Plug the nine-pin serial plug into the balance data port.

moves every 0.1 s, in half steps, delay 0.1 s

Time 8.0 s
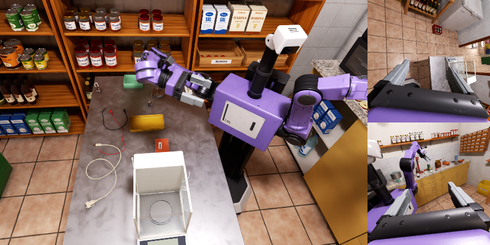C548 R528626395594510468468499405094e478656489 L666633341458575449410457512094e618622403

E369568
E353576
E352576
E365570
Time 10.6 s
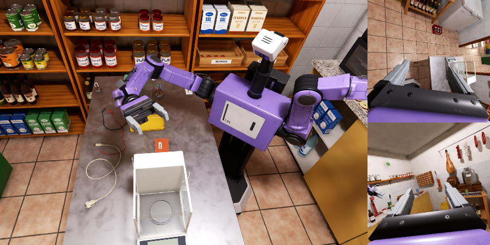C548 R480626354545469416415512449078e474663480 L665633341458575449410457512094e618622403

R349578443514560486500
R352590452518558487496
R356602459522556488500
R362612467524554490500
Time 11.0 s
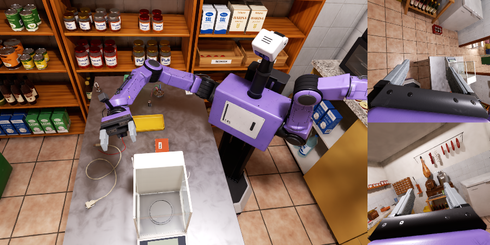C548 R454642345511476404404523484074e473667477 L666633341458575449410457512094e618622403

R368622476527552492500
R375630483530552492495
R384638491534548494500
R395644496537546494500
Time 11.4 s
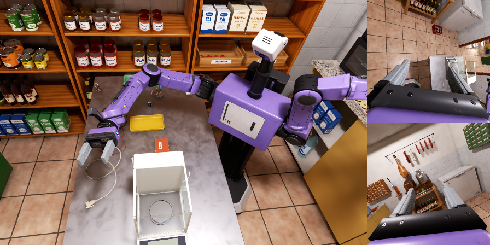C548 R434663342483492402405527514069e472671475 L665633341458575449410457512094e618622403

R405652503539544494500
R415658507541542492496
R427664513541540492500e501514479
R438668518544536492500e502508472
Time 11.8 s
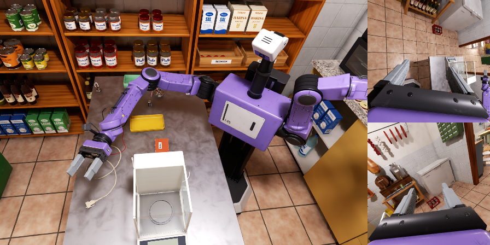C548 R420688343462514409412524541065e471675472 L665633341458575449410457512094e618622403

R451668525544534492500e504502467
R462670530545532491496e505502463
R477672533546528489500e508500460
R485672536548526488500e510502455
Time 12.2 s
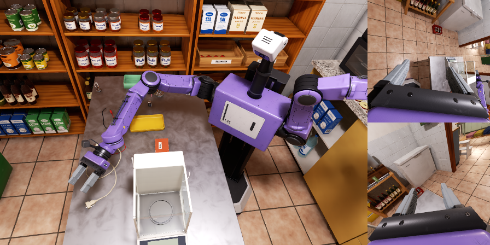C548 R414715347449537423421516560061e472676467 L665633341458575449410457512094e618622403

R492662537548522488500e510506452
R498650537545520488500e512510450
R502630532538516489500
R503610528531514491497
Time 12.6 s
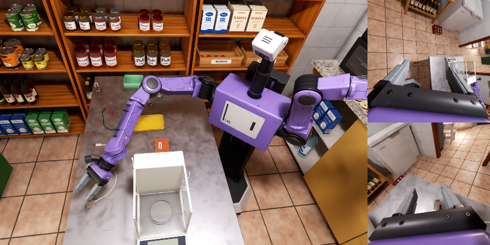C548 R413739353444557440429505570061e474677459 L665633341458575449410457512094e618622403

R505582521524510492500
R505560515518508495500
R504534510
hold
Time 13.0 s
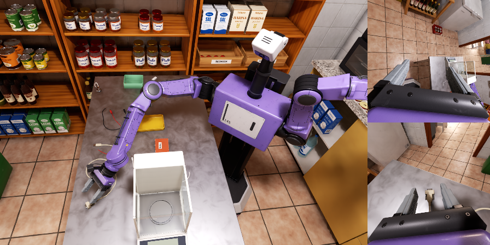C548 R414749355443564448432500574058e475680455 L665633341458575449410457512094e618622403

hold
hold
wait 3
R497506497500504500500
R496516493500506500495
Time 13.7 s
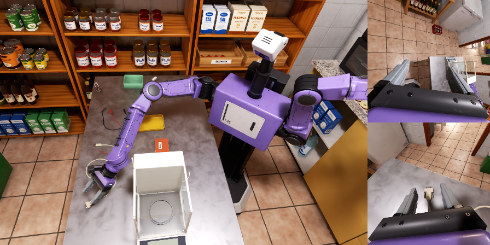C548 R414749355443564449433500574057e475680455 L665633341458575449410457512094e618622403

R494530486501512499500
R491540483501516499496
R493546482500516497500
R491544486499514499500
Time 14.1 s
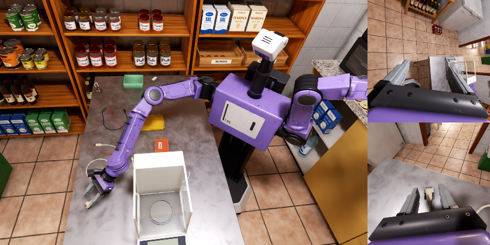C548 R413755353440565453438500579049e477684448 L665633341458575449410457512094e618622403

R493536490
R494526494
R497516497
R499508499501500501497
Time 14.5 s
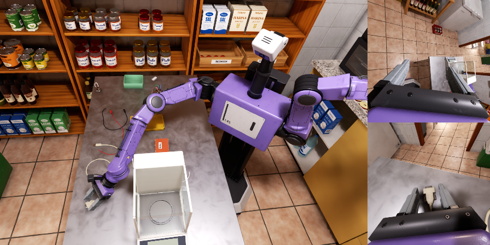C548 R412760352439565455441501581049e479689445 L665633341458575449410457512094e618622403

R500502500501500501497
R500500500500500500460
R500498500500500500460
R500500500500500500490
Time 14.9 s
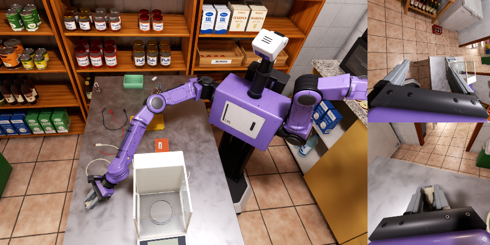C548 R412760352439565455441500581030e479689445 L665633341458575449410457512094e618622403

R499500499500500500490
R500498500500500500490
hold
R500498500
hold
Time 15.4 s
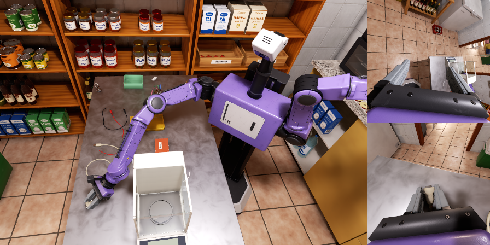C548 R412760352439565455441500581030e479689445 L665633341458575449410457512094e618622403

hold
hold
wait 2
R500484503
R499464507500498500500
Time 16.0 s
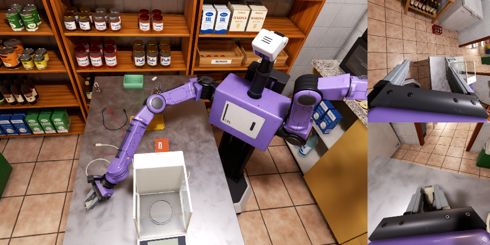C548 R412759352439565455441500581030e479689445 L665633341458575449410457512094e618622403

R495432514499494501500
R495406523499492501500
R496376530499490501500
R499354538497492503500
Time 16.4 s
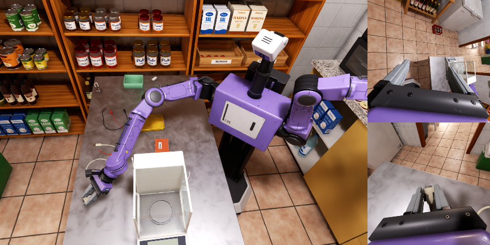C548 R411744355440564452438500578030e476680452 L665633341458575449410457512094e618622403

R504340545497492503500
R507334548496494504500
R509332554494494506500
R511332555494496506500
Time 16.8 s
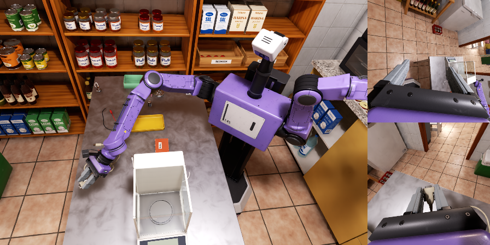C548 R411721362440561449435501576030e474667466 L665633341458575449410457512094e618622403

R514334558495498509500
R517334558495498509500
R518334559495500509500
R518334559492500509500
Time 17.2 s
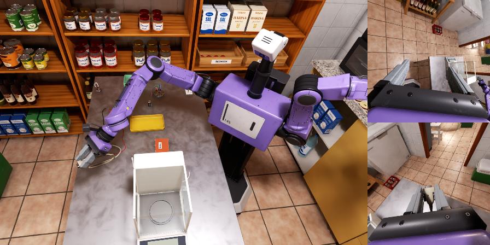C548 R414691372438556445434500575030e476659480 L665633341458575449410457512094e618622403

R520334560492500509500
R520334560492500509500
R518334562495500509500
R518334559495500509500
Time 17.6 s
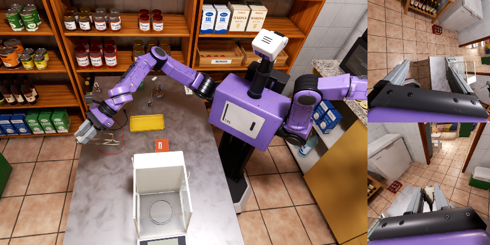C548 R417665382435550443434500575030e479654491 L665633341458575449410457512094e618622403

R518334559495500509500
R519336558492500509500
R518350553493500507500e514484517
R515370548493500507500e507492507
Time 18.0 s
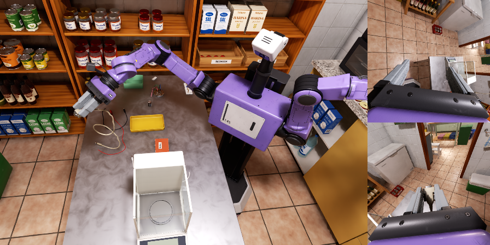C548 R420639391433545441434500575030e482650495 L666633341458575449410457512094e618622403

R511400538e501498499
R506426528496502504500e499500496
R505456515
hold
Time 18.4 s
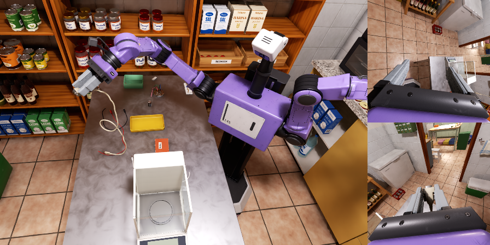C548 R421628395432542440434500575030e482650495 L665633341458575449410457512094e618622403

hold
hold
hold
hold
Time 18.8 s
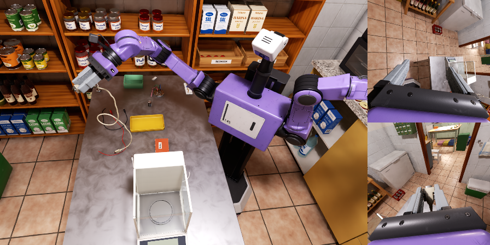C548 R421627396432542440434500575030e482649495 L665633341458575449410457512094e618622403

hold
hold
hold
hold
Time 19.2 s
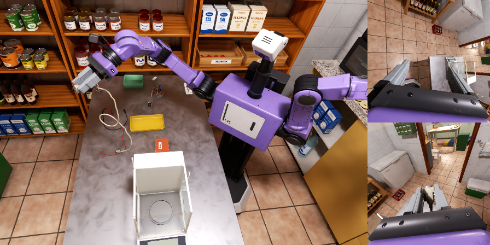C548 R421628395432542440434500575030e482649495 L665633341458575449410457512094e618622403

hold
hold
hold
hold
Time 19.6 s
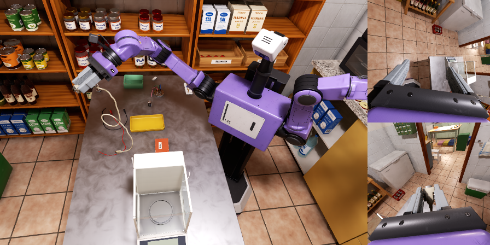C548 R421628395432542440434500575030e482649495 L665633341458575449410457512094e618622403

hold
hold
R503488500
R508472500500500503500
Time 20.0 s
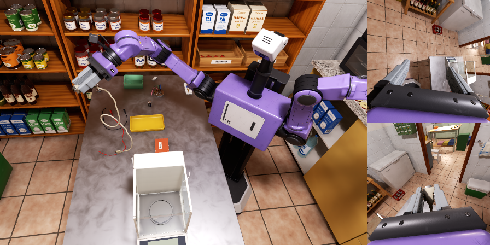C548 R421627395432542440434500575030e482649495 L665633341458575449410457512094e618622403

R518450498497500506500
R530432498496500507500
R548416496493502510500e518472484
R568404493490504510500e521468481
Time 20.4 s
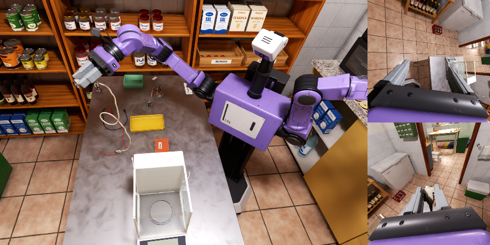C548 R425618395430539440434500576030e485646493 L665633341458575449410457512094e618622403

R596408490492506511500e519472480
R619418486492508511500e521472478
R640442485493508510500e518476481
R650462483495510509500e519476480
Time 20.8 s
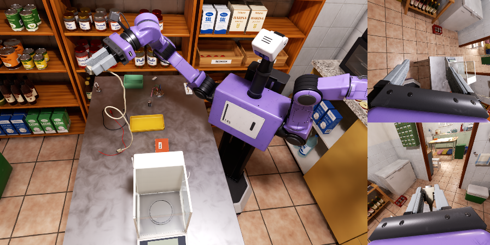C548 R445604393425530441438499578030e488641490 L665633341458575449410457512094e618622403

R657480482494510506500e519476477
R658492483496510504500e528470474
R659504481496510504500e531468468
R658514480499512504500e538462467
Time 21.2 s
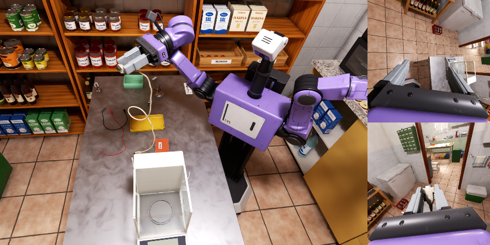C548 R467602391422527444442500581030e492637487 L665633341458575449410457512094e618622403

R654532479500512503500e543460464
R647550477500512500500e543464458
R637574476501512499500e542470457
R627592475501512496500
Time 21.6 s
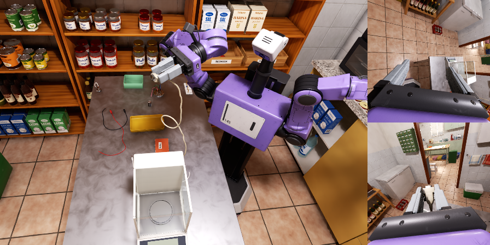C548 R494610387418526450448500585030e498631481 L666633341458575449410457512094e618622403

R611612474503512494500
R597624474503512494500
R580636474504510493500
R569644475505510491500
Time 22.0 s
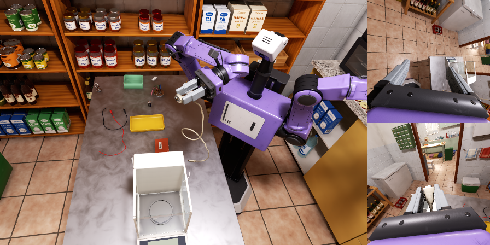C548 R510630383415528455453500588030e504628473 L666633341458575449410457512094e618622403

R562650473507510490500
R559650473507510490500
R556652471505510489500
R553652471505510489500
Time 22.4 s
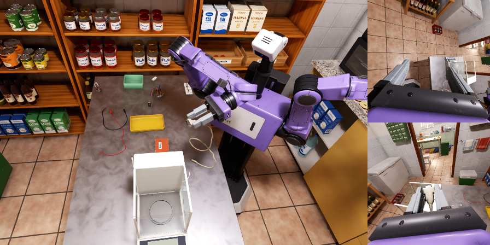C548 R519654378414534461458500591030e508629462 L665633341458575449410457512094e618622403

R549652467505512489500
R545652462505512489500
R540652458504512487500
R537654455505512486500
